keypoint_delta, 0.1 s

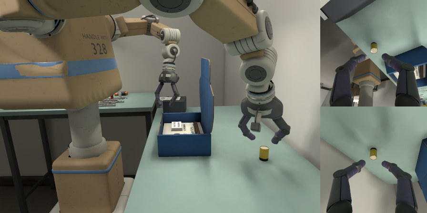R 267 242 566, 28 87 41, -83 0 55, 40, tips 0 -28 146, 0 28 146. L 13 234 996, -15 96 -22, 83 0 -55, 40, tips 0 28 146, 0 -28 146. Base. Camera 320, -1 24 97, 100 5 0

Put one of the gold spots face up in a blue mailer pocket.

R500500500504500497496500502t500500500i500500500 L499502499504500499497500505t500500500i500500500 B500500500
